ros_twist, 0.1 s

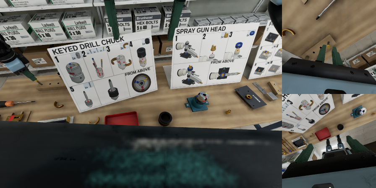R 366 6 393, 0 0 -100, 0 -100 0, 110. L 490 569 93, 5 2 -100, 66 75 5, 21. Base. Camera 110 2 530, 56 2 -83, 4 -100 0

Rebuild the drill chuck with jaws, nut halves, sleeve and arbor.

right_twist: {linear: {x: 0.000, y: 0.000, z: 0.000}, angular: {x: 0.00, y: 0.00, z: 0.00}}
right_gripper: {position: 0.110}
left_twist: {linear: {x: 0.005, y: -0.001, z: -0.062}, angular: {x: 0.00, y: 0.00, z: 0.02}}
left_gripper: {position: 0.021}
cmd_vel: {linear: {x: 0.000, y: 0.000}, angular: {z: 0.00}}
